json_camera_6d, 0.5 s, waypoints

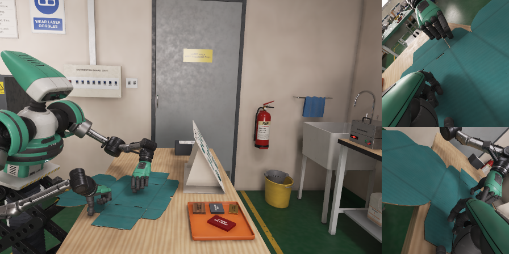R -363 322 1099, 2 94 35, 20 -35 91, 30, tips 16 15 107, 16 76 108, 6 44 74, -10 40 66, -22 39 60. L -240 294 1274, -3 99 16, 16 -16 97, 27, tips 16 -18 107, 16 -76 107, 6 -44 75, -10 -40 66, -22 -39 59. Base. Camera 546, 3 -98 -20
{"right": {"position": [-0.363, 0.322, 1.099], "rotation": [-0.979, -0.058, 0.197, 0.205, -0.349, 0.915], "gripper": 0.030, "thumb": [0.016, 0.015, 0.107], "index": [0.016, 0.076, 0.108], "middle": [0.006, 0.044, 0.074], "ring": [-0.010, 0.040, 0.066], "little": [-0.022, 0.039, 0.060]}, "left": {"position": [-0.240, 0.294, 1.274], "rotation": [-0.986, -0.057, 0.157, 0.164, -0.156, 0.974], "gripper": 0.027, "thumb": [0.016, -0.018, 0.107], "index": [0.016, -0.076, 0.107], "middle": [0.006, -0.044, 0.075], "ring": [-0.010, -0.040, 0.066], "little": [-0.022, -0.039, 0.059]}, "base": [0.000, 0.000, 0.000]}

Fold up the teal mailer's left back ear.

{"right": {"position": [-0.359, 0.301, 1.103], "rotation": [-0.980, -0.070, 0.188, 0.200, -0.359, 0.911], "gripper": 0.015, "thumb": [0.016, 0.021, 0.105], "index": [0.016, 0.076, 0.108], "middle": [0.006, 0.044, 0.074], "ring": [-0.009, 0.040, 0.066], "little": [-0.021, 0.039, 0.060]}, "left": {"position": [-0.242, 0.308, 1.276], "rotation": [-0.985, -0.076, 0.157, 0.167, -0.141, 0.976], "gripper": 0.030, "thumb": [0.017, -0.015, 0.108], "index": [0.016, -0.076, 0.107], "middle": [0.006, -0.044, 0.075], "ring": [-0.010, -0.040, 0.066], "little": [-0.021, -0.039, 0.060]}, "base": [0.000, 0.000, 0.001]}
